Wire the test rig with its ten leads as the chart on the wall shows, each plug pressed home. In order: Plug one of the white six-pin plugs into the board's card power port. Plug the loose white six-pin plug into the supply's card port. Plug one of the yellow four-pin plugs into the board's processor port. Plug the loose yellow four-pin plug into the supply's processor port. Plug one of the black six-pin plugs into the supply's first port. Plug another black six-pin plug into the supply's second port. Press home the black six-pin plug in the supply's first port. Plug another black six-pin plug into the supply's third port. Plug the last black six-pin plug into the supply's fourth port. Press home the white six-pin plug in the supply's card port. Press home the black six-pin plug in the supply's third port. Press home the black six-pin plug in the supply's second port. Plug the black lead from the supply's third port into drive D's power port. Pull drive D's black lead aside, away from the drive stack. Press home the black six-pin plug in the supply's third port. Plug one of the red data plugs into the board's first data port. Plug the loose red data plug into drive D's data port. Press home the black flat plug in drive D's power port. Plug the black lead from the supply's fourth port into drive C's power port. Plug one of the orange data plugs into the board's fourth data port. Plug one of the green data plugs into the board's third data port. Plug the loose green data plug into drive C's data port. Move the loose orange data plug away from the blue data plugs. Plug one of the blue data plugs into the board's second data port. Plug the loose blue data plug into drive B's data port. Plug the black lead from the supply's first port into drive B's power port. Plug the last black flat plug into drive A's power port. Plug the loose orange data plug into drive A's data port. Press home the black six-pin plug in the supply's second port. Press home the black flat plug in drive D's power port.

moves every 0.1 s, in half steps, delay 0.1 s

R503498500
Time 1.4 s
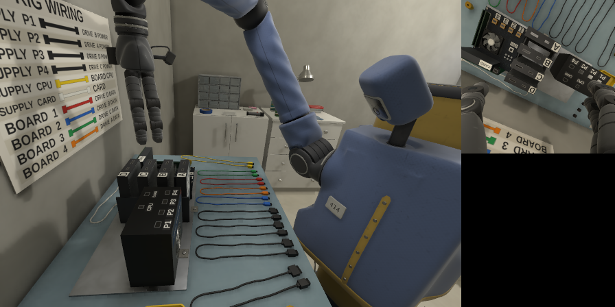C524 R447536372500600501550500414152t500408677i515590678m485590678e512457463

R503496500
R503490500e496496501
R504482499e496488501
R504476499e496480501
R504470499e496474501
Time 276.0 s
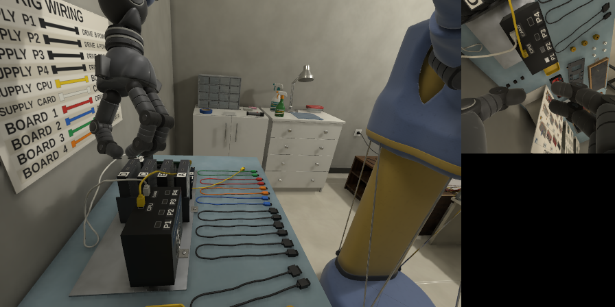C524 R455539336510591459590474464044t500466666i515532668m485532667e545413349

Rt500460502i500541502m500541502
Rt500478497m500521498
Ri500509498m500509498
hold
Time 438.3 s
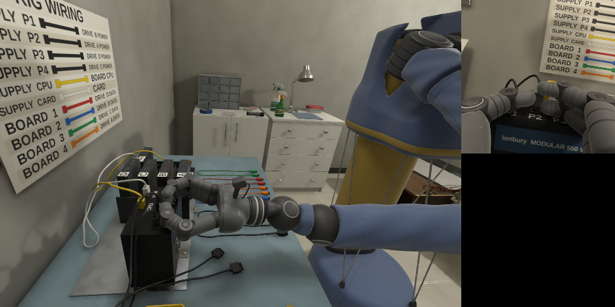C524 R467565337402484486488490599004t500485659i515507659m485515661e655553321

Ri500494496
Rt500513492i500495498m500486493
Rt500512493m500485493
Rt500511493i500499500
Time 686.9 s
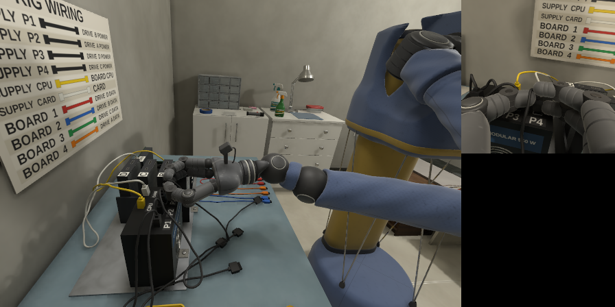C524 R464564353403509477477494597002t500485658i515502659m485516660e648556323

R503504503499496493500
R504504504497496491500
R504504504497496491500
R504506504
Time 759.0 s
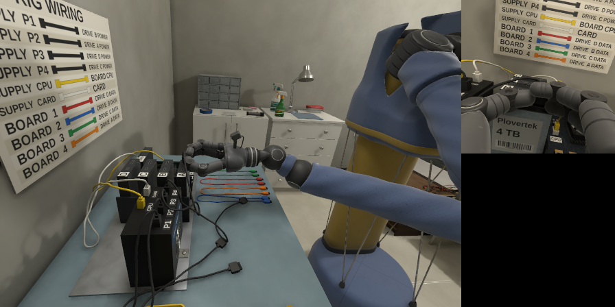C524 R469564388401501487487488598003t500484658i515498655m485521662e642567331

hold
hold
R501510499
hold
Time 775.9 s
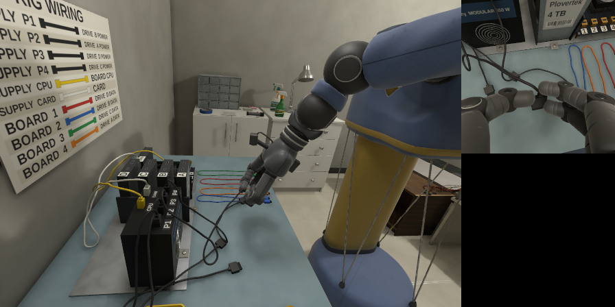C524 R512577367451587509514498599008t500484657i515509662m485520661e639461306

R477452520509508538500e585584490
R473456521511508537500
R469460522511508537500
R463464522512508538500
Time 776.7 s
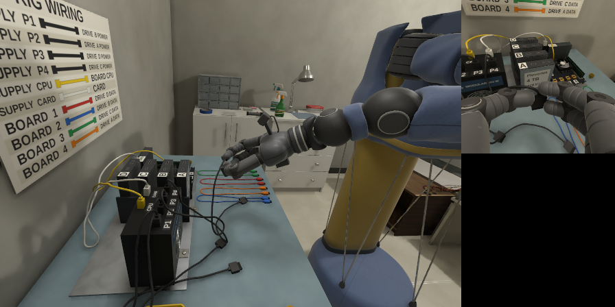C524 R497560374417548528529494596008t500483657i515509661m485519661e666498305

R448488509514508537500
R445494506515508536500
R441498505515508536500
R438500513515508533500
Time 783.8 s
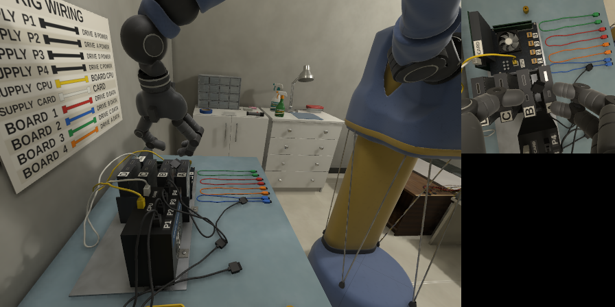C524 R462555381507594532599498483038t500469658i515529661m485529660e563418357

R501502501476528507500
R501502501476528510500
R503504503476528510500
R503506503477528511500e472476566
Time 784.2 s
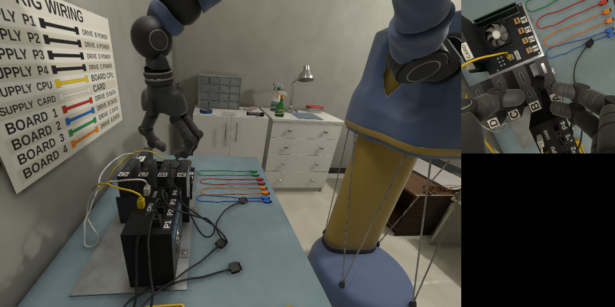C524 R462557380506599513593499463038t500469658i515529661m485529660e558409372

R503506506479528512500
R504504504477528514500
R504502504483520511500
hold
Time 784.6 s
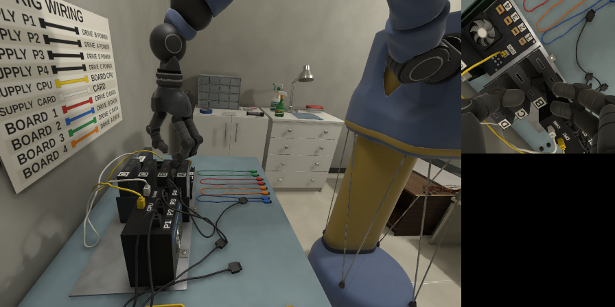C524 R462559380498600497583500444038t500469658i515529661m485529660e555401384

R501498501
hold
hold
R503508503
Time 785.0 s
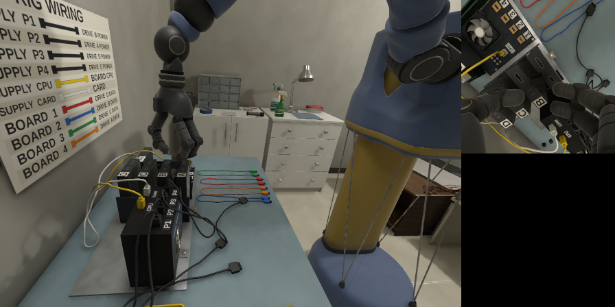C524 R462559380497600496582500443038t500469658i515529661m485529660e555400386

R503526503
R500536503
R499532501500498500500
R501522501
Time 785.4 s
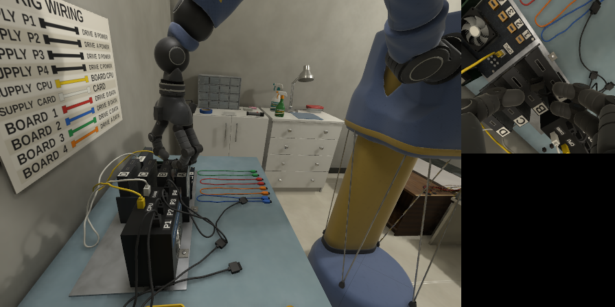C524 R462565380497600496582500443038t500469658i515529661m485529660e553404385

R503514503
R504508504
hold
R503502503
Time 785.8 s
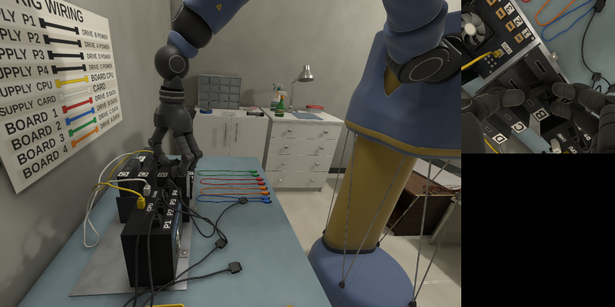C524 R462568380497600496583500444037t500469658i515529659m485529660e551406384

hold
Ri500501501
R501500504
R503498506
R504498507i500501502
R504502507
hold
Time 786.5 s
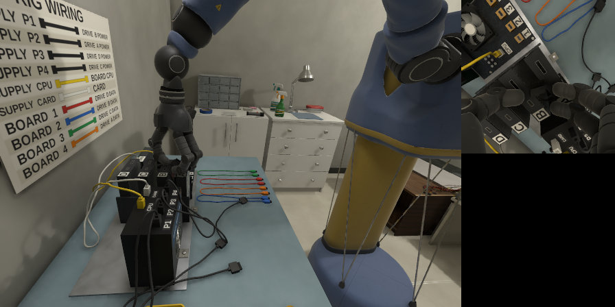C524 R462568380497600496583500444038t500469658i515529659m485529660e551406384

hold
Ri500502502
hold
Rt500501500i500501502m500499500
Rt500505500i500496501m500495500
Rt500505500
Rt500504500i500496501m500495500
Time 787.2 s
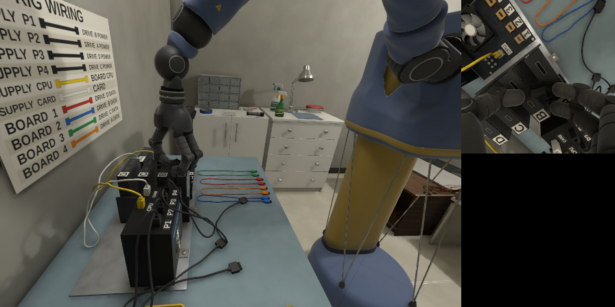C524 R462568381498600496583500444035t500470658i515529659m485528660e551406385

Rt500503500i500496501m500495500
Ri500496501m500495500
Rt500502500i500496501m500495500
Rt500503500i500496501m500495500
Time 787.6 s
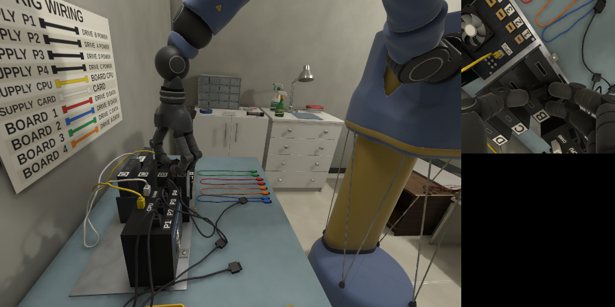C524 R462569381497600496583500444025t500475658i515523659m485521660e551406384

Rt500503500i500496501m500495500
Rt500504500i500496501m500495500
Rt500499500i500501501m500495500
Rm500495500
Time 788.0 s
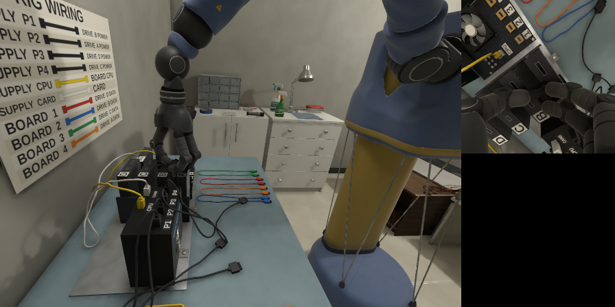C524 R462569381497600496583500444017t500478658i515519659m485515660e551406384

Rm500495500
Rm500495500
Rt500502500i500501501m500500499
Rt500503500i500499501m500500499
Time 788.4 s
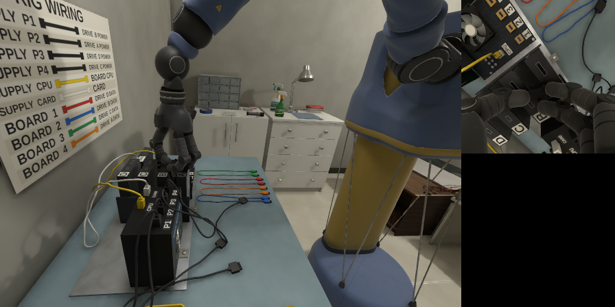C524 R462569381497600496583500444015t500477658i515519659m485509660e551406384

Rt500505499i500498500m500499499
hold
Rt500505498i500497499m500498499
Rt500504499i500496500
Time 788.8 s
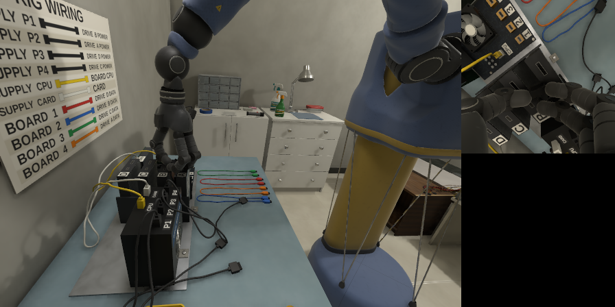C524 R462569381497600496583500444012t500479658i515519659m485509659e551406384

Rm500498500
hold
R503498503
R503492503
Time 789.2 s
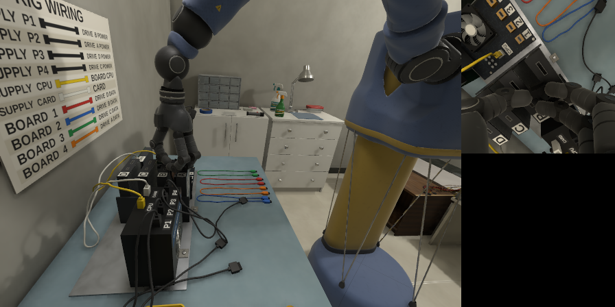C524 R462569381497600496583500444010t500480658i515518659m485507659e551406384

R503486503
R504480501t500504499i500495498m500499500
R504478501t500502500i500496498m500500501
R503476503
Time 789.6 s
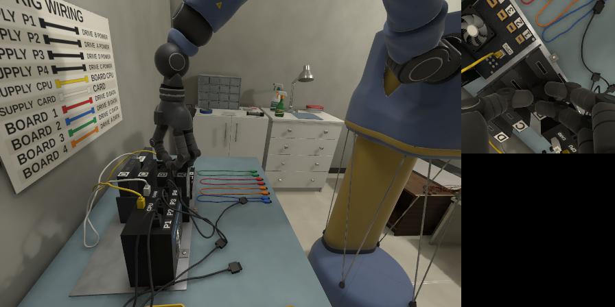C524 R462567381497600496583500444008t500482658i515518660m485506659e552405385

R500482503
R501490501i500495498
hold
Rm500500499
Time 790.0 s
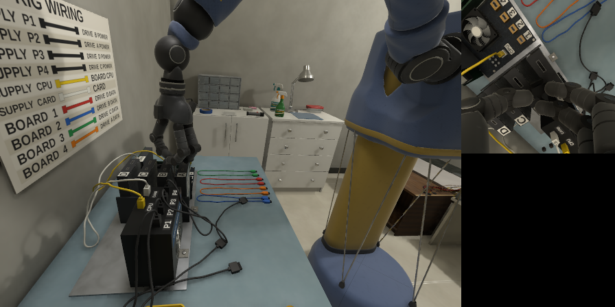C524 R462564381497600496583500444008t500482658i515518660m485506660e553403385

hold
R504486496i500495497
R509472489
R516462482
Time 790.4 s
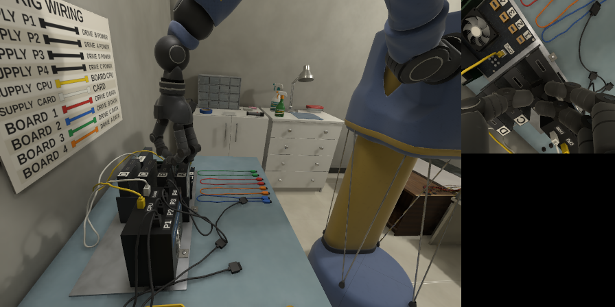C524 R462563380497600496583500444008t500482658i515518661m485506659e554403385

R521460479500502500500m500499500
R534468481500506500500
R553482485500512500500
R567494488500518500500i500494497
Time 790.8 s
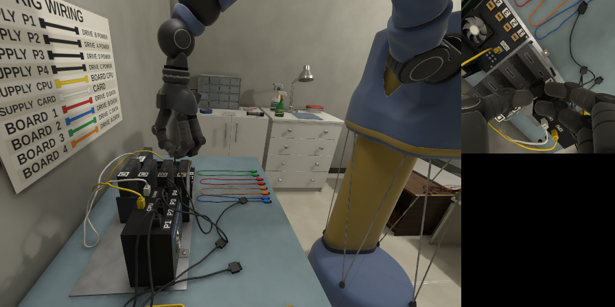C524 R467556376497600496582500442008t500482658i515518661m485506659e560397383

R575504494500520500500t500503500m500499500e524480493
R579514495500520500500i500493497e518486493
R582522498500520500500t500504499i500493496
R585532498500520497500
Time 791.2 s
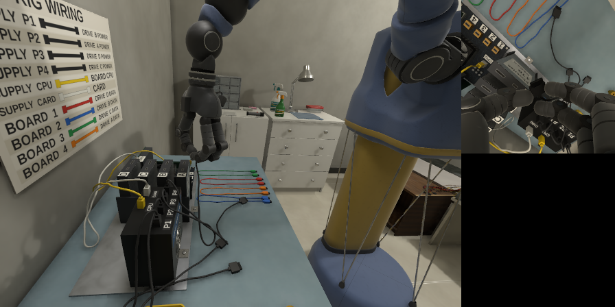C524 R482557374495600496573501431007t500482659i515518661m485505659e568391381

R586540500500522497500
R585544501500522500500
R585546504500520500500e500510486
R585546501500520500500e494512489
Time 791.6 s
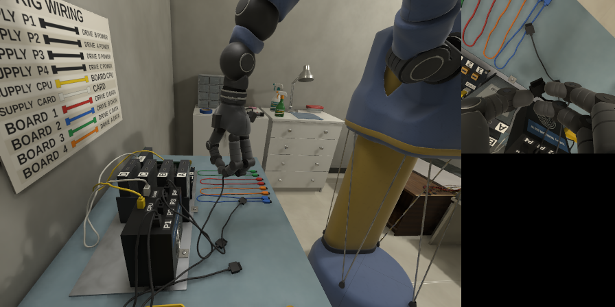C524 R500566373495600497561500421007t500482659i515518661m485505659e572390377

R583544502500520500500
R581544502501518499500
R579544501500518497500
R576542501499516499500
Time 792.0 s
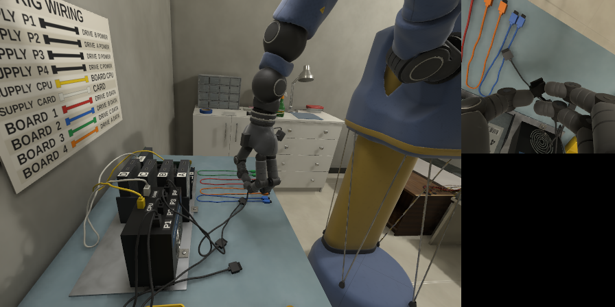C524 R517577373495600498548501413007t500482659i515518661m485505659e573391374

R572540502500514500500e487526484
R568540501500512500500
R565540501500512500500
R565540501499512499500
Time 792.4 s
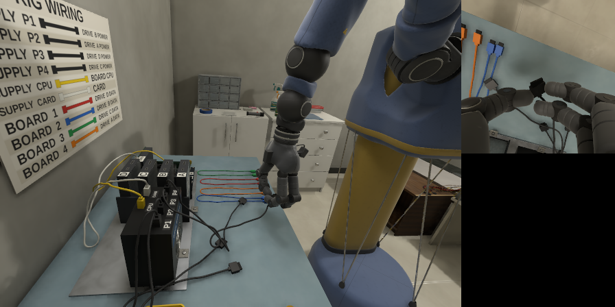C524 R533587373495600498538501408007t500482659i515518661m485505659e573395369

R565540501499510499500
R564540499500510500500e486538474
R564538499500510500500
R548526501500508500500
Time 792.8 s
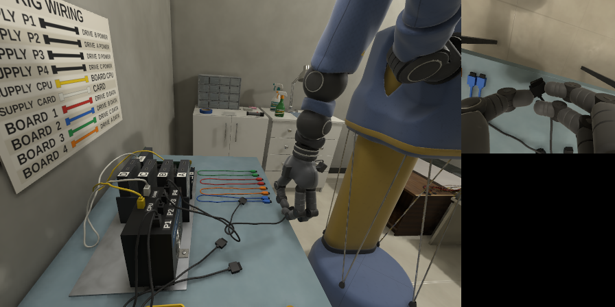C524 R546596373495600499530501405007t500482659i515518661m485505659e571402364

R524510502
hold
hold
hold
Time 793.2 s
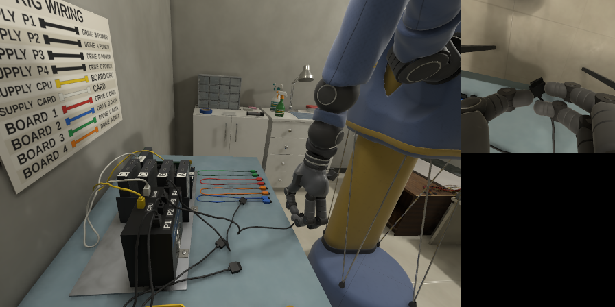C524 R553600372495600499527501404007t500482659i515518661m485505659e571405360

hold
R514504500496508513500
R530508499493516524500
R534510498494518528500
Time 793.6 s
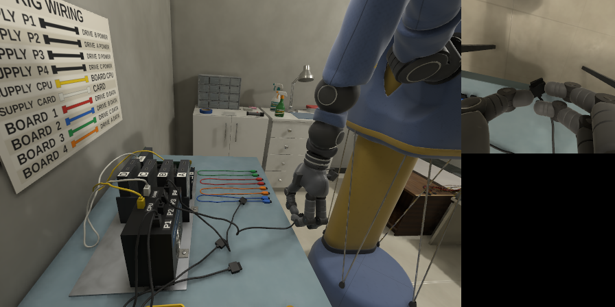C524 R553601372492600498525500403007t500482659i515518661m485505659e572406359

R530512499495516524500
R518516502496510516500
R507514504498504507500e520536458
R501508504e516522473
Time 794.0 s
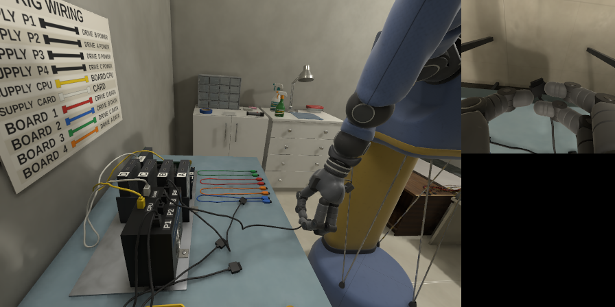C524 R558604372475597496514500401007t500482659i515518661m485505659e581413346

hold
hold
hold
hold
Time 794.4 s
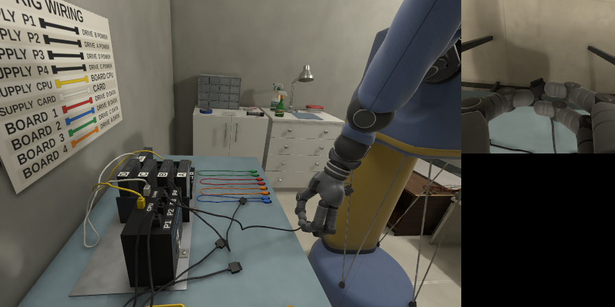C524 R558605372474597497513500401007t500482659i515518661m485505659e584415342

hold
Rt500501500i500496498
Rt500499500i500499500
Rt500498500i500502500m500502500
Rt500497500i500503500m500503500
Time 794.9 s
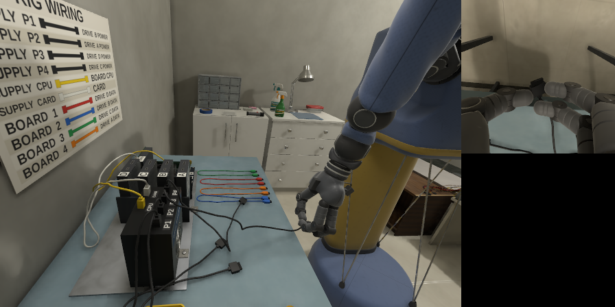C524 R559605372474597497514500401008t500481659i515518661m485505659e584415342

Rt500496500i500504500m500505500
Rt500492500i500508500m500514501
Rt500486500i500514500m500520501
Rt500490499i500510499m500520501
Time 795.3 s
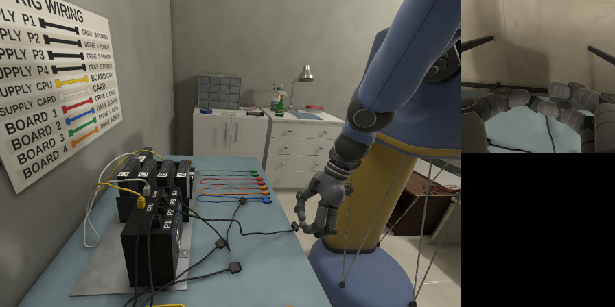C524 R559605372474597497514500401023t500474659i515525661m485514659e584415342

Ri500504499
hold
Rm500503500
Rt500501501
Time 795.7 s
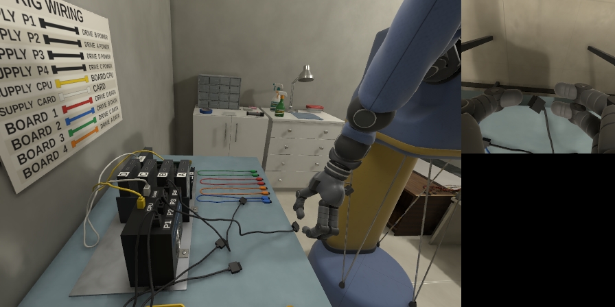C524 R559605372474597497514500401042t500466658i515532660m485530660e584415342

hold
hold
R504484501502486493500t500502500i500499500m500499500
R506470503503472486500t500504499i500497499m500498500
R504464504503468483500t500501499i500499499m500499500
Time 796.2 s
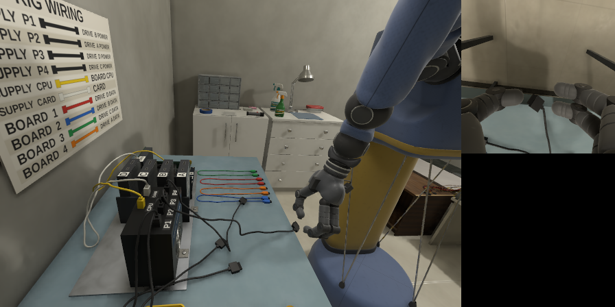C524 R559603372478597496520501402041t500468659i515531660m485531660e583413344

R504466504503466483500t500502499i500498499m500498499
R503472500502464487500t500499500i500499500m500499500e474470545
R504480499500464492500t500502500i500498500m500498500e476482535
R503486500500464494500t500503499i500497500m500497500e478490527
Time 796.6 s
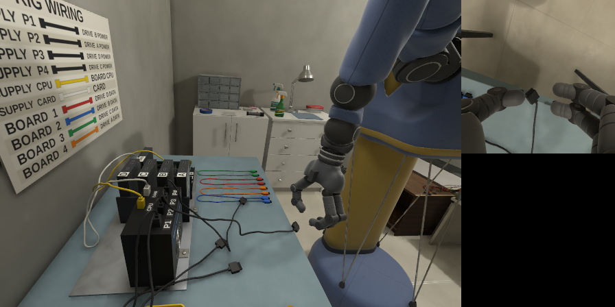C524 R560597372489599493545499411037t500470658i515529659m485529659e578404356

R500488500499464496500t500499501i500501501m500500501e478496524
R500490500499464496500t500499501i500500501e479498521
R500490500497464497500
R500492500497462497500
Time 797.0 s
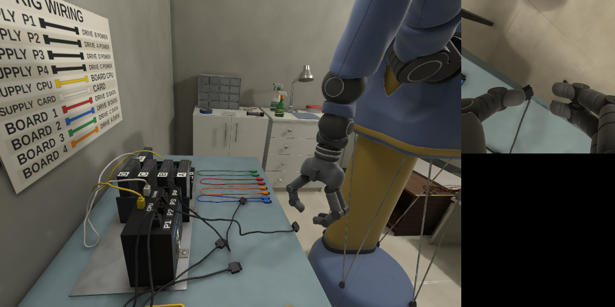C524 R560595371495599491568496426036t500470659i515529660m485529660e574401361

R501494499496462496500
R499494499496464496500
R499492499496464496500e479502518
R499492499497464497500e481502518
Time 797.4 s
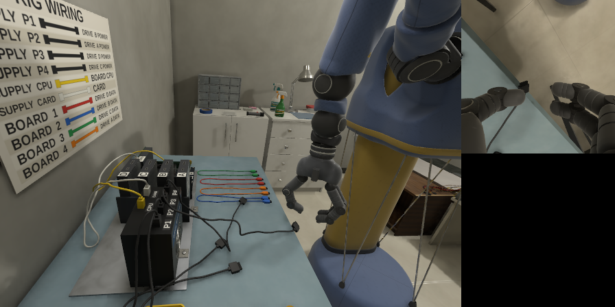C524 R560594371501599488585492449036t500470659i515528660m485529660e571401365

R500494500499464496500
R500496500499462496500
R500494497496462496500
R500494497497464494500
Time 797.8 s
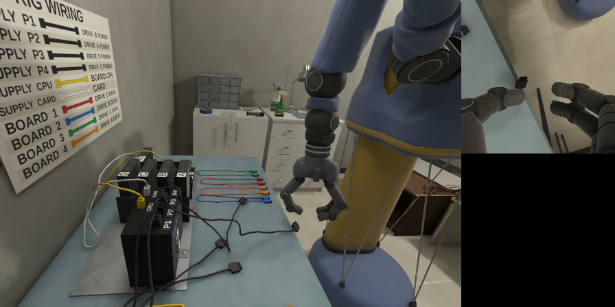C524 R559594370508599487596489475036t500470659i515528660m485529660e570400367

R497496500499464496500
R499496499499464496500e490510498
R500496497499464496500
R500496497499464496500
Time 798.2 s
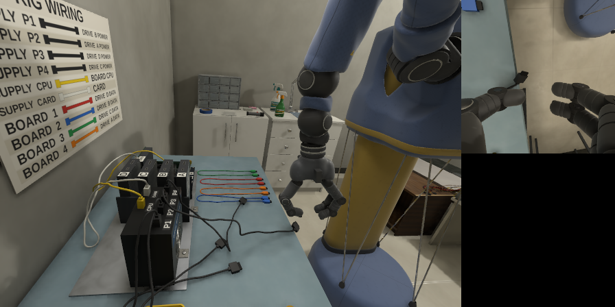C524 R559593369515598489599485502036t500470659i515528660m485529660e569401367

R499496499499462496500
R500494497500462494500
R500494497500464494500e499512490
R500496497500464494500
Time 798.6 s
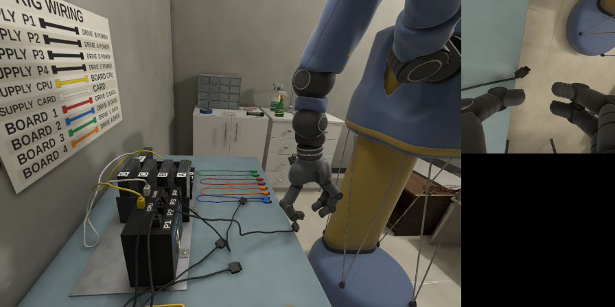C524 R559593368521598494594481530036t500470659i515528660m485529660e571402364

R499496499500464494500
R499496499500464494500
R499496496500462494500
R500496497503462494500
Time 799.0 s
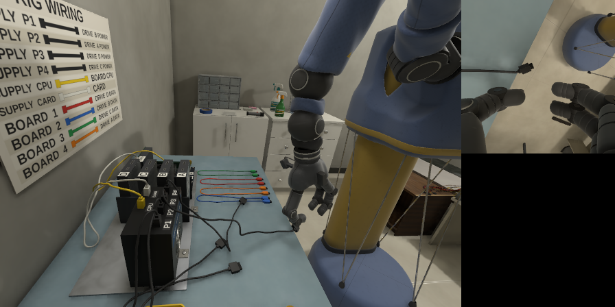C524 R558593368526596501581478554036t500470659i515528660m485529660e573403360

R500496497503464494500e516518470
R500496497501464496500
R499496496501464496500
R501496496504464496500
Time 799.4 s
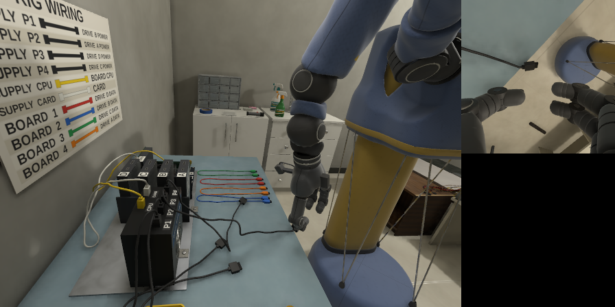C524 R558592367529595510562474574036t500470659i515528660m485529660e578406354

R501498499504462496500e526522461
R500498497503462497500
R500496497504464496500
R501496496506464497500
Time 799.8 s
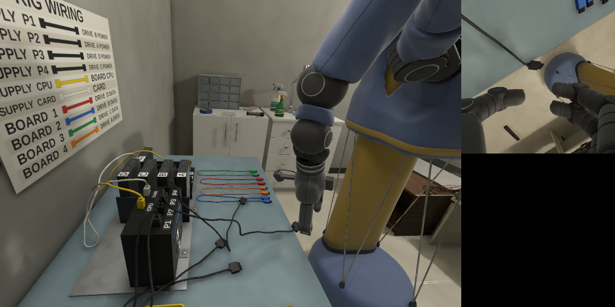C524 R558592366527594521538470587036t500470659i515528660m485529660e585409345

R501496496506464497500
R503498497506464497500
R500498497504462499500e544528460
R500498497504462499500
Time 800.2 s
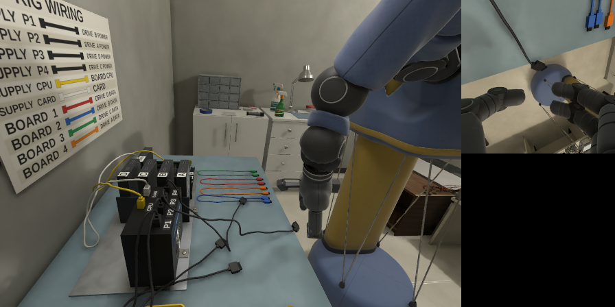C524 R557592365522592532512465593036t500470659i515528660m485529660e596414336

R501498499507464499500
R503498497507464499500
R503498497506464500500
R503498497507464502500
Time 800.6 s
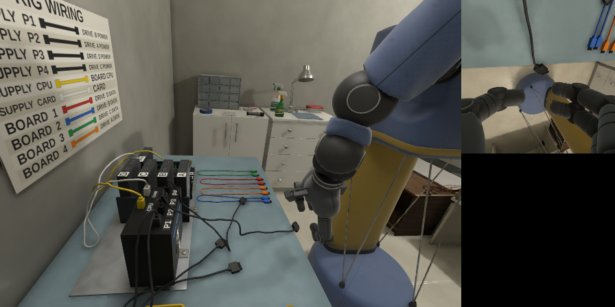C524 R557592364514590541486461591036t500470659i515528660m485529660e609419327

R501498499507462502500e566536464
R501498499507462502500
R501500499507464502500
R501500499508464503500
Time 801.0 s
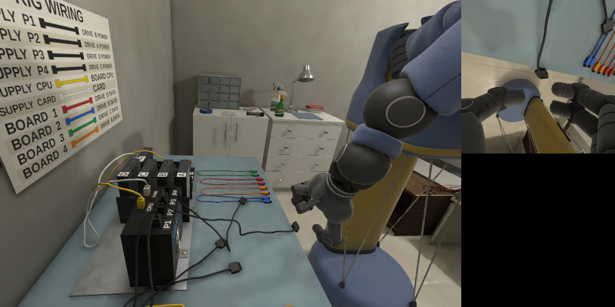C524 R557593364501588548461456581036t500470659i515528660m485529660e625425319

R503500500507464504500
R503502500507464504500e599570464
R503502500507464507500
R501504499508464509500
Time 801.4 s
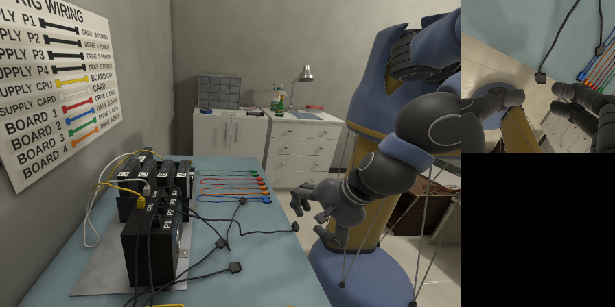C524 R556594363485585551442451565036t500470659i515528660m485529660e644436312

R501506501508464509500
R501512504508464511500
R501516504508466514500
R500520506510468519500
